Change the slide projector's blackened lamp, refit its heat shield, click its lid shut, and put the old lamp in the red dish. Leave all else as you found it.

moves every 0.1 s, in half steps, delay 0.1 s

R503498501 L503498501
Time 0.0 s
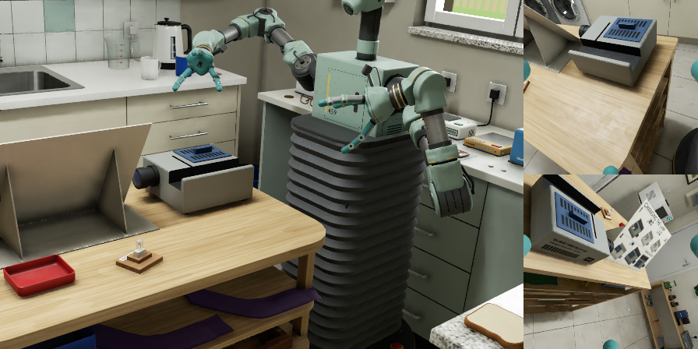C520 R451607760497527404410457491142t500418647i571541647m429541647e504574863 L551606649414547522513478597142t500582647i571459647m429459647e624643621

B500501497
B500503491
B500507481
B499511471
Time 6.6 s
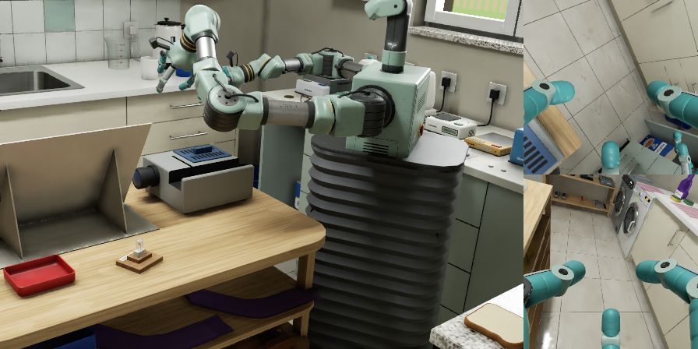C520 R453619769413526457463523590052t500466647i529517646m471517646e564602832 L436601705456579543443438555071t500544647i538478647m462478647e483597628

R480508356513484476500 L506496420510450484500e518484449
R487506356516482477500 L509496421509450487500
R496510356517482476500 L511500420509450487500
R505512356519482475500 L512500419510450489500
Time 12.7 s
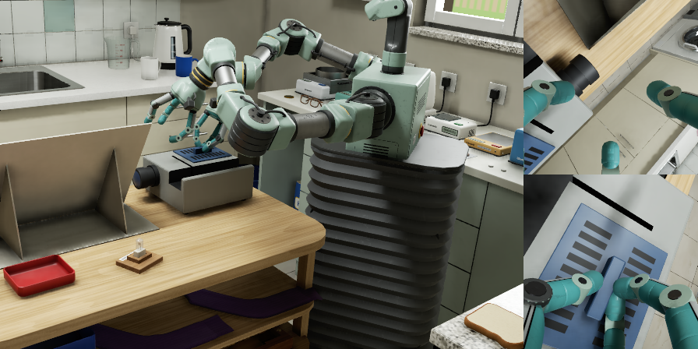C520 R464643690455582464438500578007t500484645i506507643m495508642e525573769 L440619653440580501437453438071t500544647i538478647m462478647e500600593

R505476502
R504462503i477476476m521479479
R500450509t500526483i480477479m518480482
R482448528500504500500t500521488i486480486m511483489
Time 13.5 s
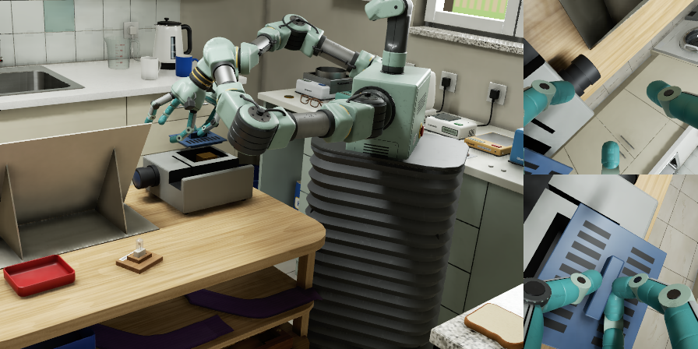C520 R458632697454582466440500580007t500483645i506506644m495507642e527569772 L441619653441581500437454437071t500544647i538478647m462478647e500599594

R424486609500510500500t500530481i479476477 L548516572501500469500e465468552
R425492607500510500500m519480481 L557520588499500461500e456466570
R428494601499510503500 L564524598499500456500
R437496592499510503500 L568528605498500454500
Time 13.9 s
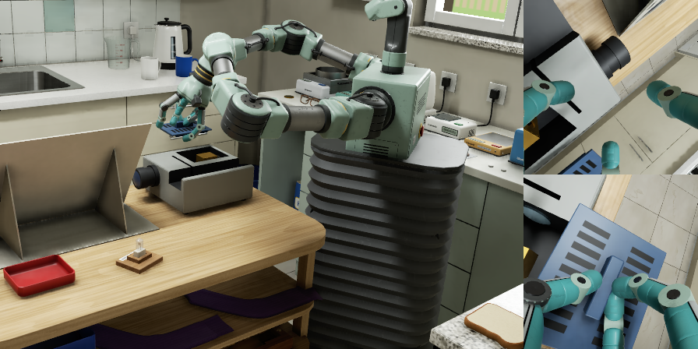C520 R446631714453582468444500583007t500483645i506506644m495507642e527574778 L448622664455589501430465437071t500544647i538478647m462478647e496594600

R446498581501508502500 L570534606500500453500
R458500564500506500500t500530480i480475478m518479482 L566542601500500453500
R468502549500506500500 L561552591501500455500
R482504531 L549560574500500458500
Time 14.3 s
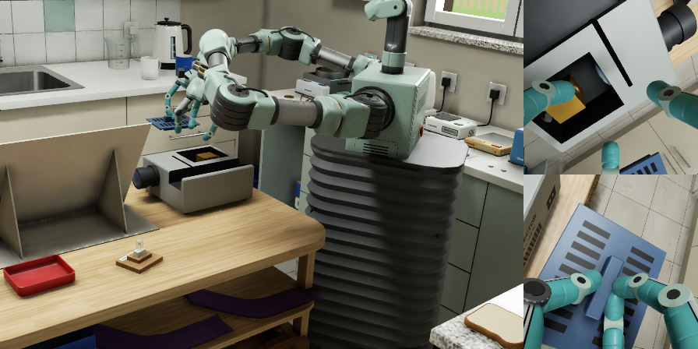C520 R437631726451582470448500585007t500483645i506506644m495506642e526579781 L458628680478598500424483437071t500544647i538478647m462478647e488592614

L537564555499500465500
L523560535501500473500
Ri481475478m516479482 L514550520499500480500
R504496500 L508532507
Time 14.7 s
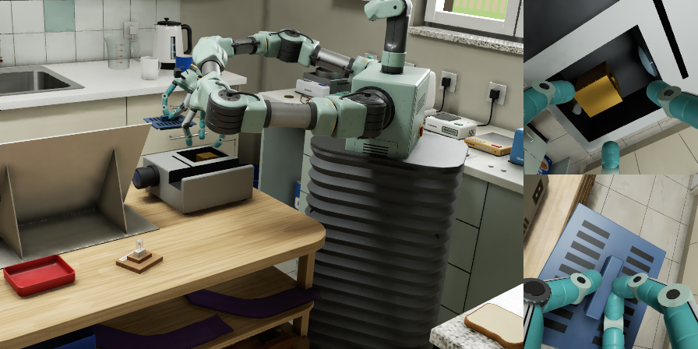C520 R435632729451582470449500586007t500483645i506506644m495506643e526581781 L464638689496600500422497437071t500544647i538478647m462478647e484598623

hold
Ri482474479m516479483
L503500501
hold
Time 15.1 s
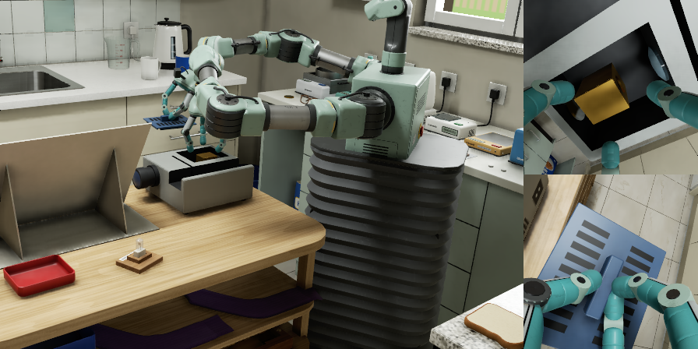C520 R435631729451582471449500586007t500483645i506506644m495506643e526581781 L465641689500600500422500437071t500544647i538478647m462478647e484601624

hold
Rt500531479i483474479m514479483 L503514501t500491500i493504500m507504500
L504530500t500487500i490506500m510506500
L504540500t500487500i490506500m510506500
Ri484473480m514479484 L504536500t500494500i490506500m510506500
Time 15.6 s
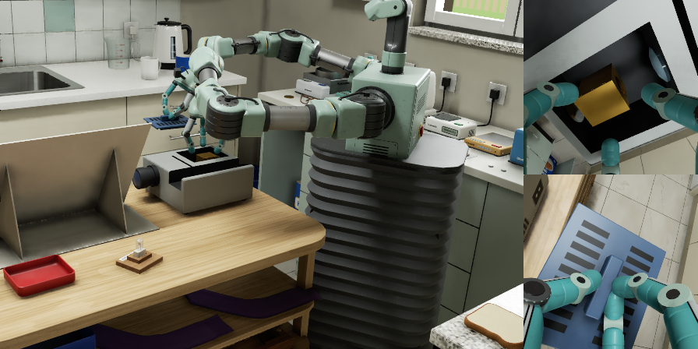C520 R435631729451582471449500586007t500482645i506506644m495506643e526581781 L465643689500600500422500437058t500536647i533481647m467481647e484602624

L503528501t500495500i496503500m504503500
L503518501t500498500
Rm513479485 Lt500496498i496502498m504502498
Lt500493498i491504497m509504497
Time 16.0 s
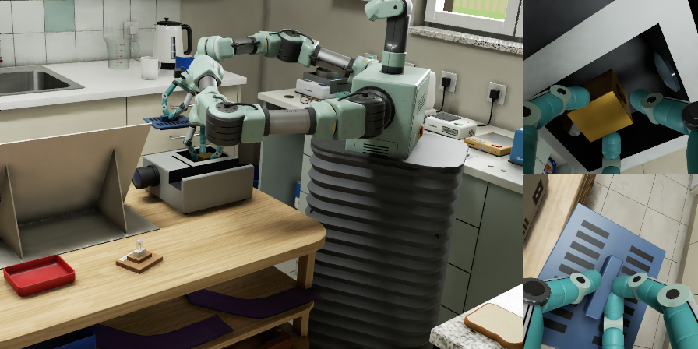C520 R435631729451582471449500586007t500482645i506506644m495506643e526581781 L465649689500600500422500437043t500528647i527486647m474486647e484606624

Lt500493497i490505496m510505496
Ri485474481m512478485 Lt500495498i490504496m511504496
Li490504496m511504496
hold
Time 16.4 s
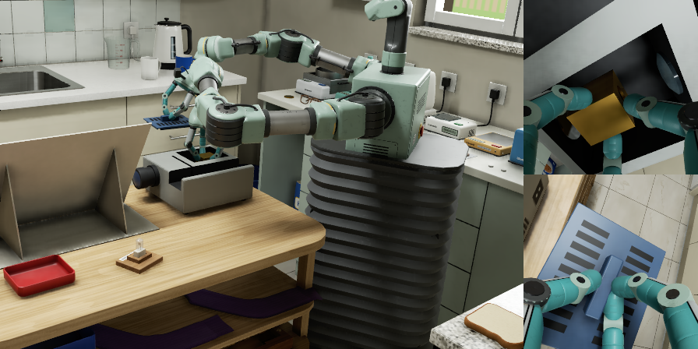C520 R435631729451582471449500586007t500482645i506506644m495506643e526581781 L465649689500600500422500437036t500521644i525488646m475488646e484606624

hold
L503476501
L503452501
Rt500532478i486474482m511477485 L503416501i490503497
L505396497501500502500m510503497
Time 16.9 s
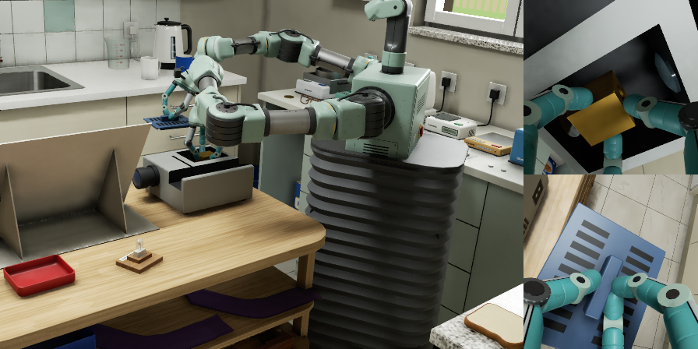C520 R435632729451582471449500586007t500482645i506506644m495506643e526581781 L465647689500600500422500437035t500521644i525488645m475488646e484605624

L515392480504498514500
L525404455509494529500
L537428429513492541500
L544452410511490546500
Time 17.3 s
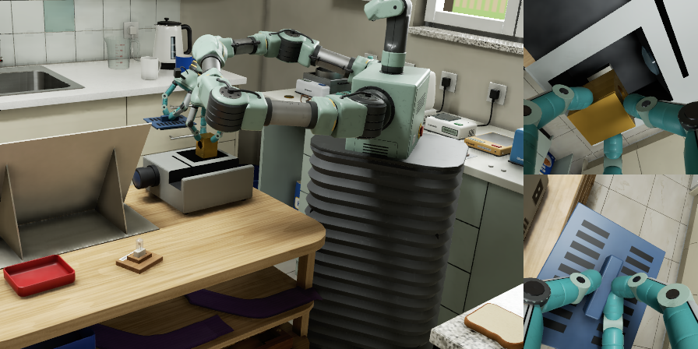C520 R435631729451582470449500586007t500482645i506505644m495506643e526581781 L466632687495600501423497437035t500521644i525488646m475488646e485595621

L551470394508488545500
L556482380504486540500
L559490372499486525500
L559496368493486508500
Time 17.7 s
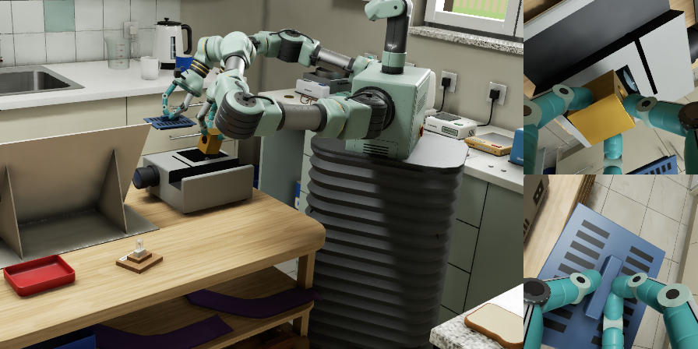C520 R435631728451582471449500586007t500482645i506505644m495506643e526581781 L472626672471596506429483432035t500521644i525488646m475488646e494595603

L555500370491486486500
L552504376492486469500
L545512385495488456500i489502497
L540524399497488453500
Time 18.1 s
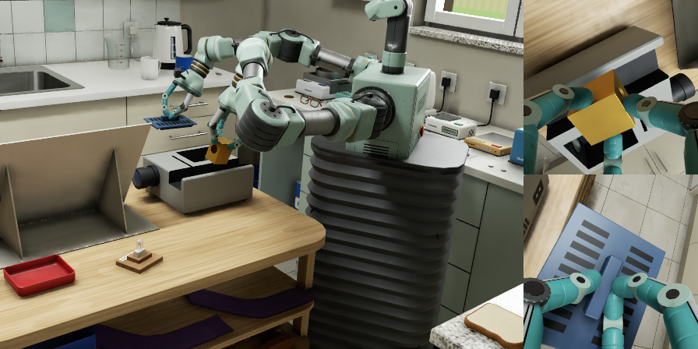C520 R435631729451582471449500586007t500482645i506505644m495506643e526582781 L480626651471596500434480427035t500521644i525488646m475488646e507595587

L534552417501490455500
L526582439503492463500
L518608463502494477500m511502497
Rt500533477i486475483m510476486 L509620482
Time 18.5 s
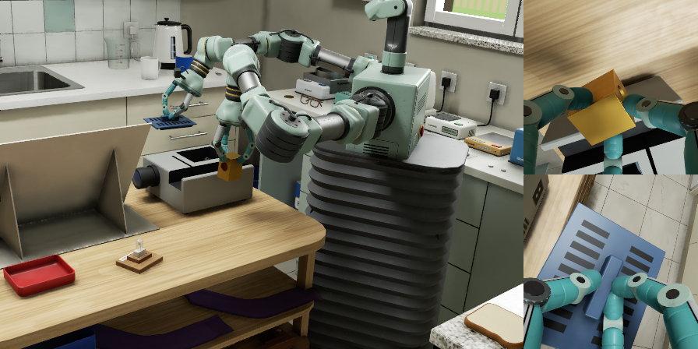C520 R435631729451582471449500586007t500482645i506505644m495506643e526582781 L486633637495600499436496424035t500521644i525488646m475488646e517598578

L506614495500498496500
L504602500
L504580500
L504560500
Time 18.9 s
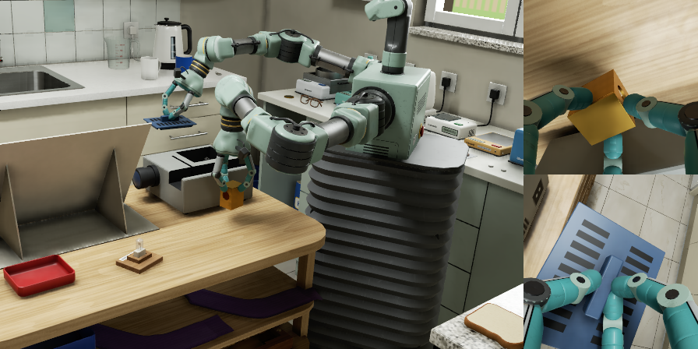C520 R435631729451582471449500586007t500482645i506505644m494506643e526582781 L487651634501600500437500422035t500521644i525488646m475488646e521603575

L503534501
L503516501
hold
hold
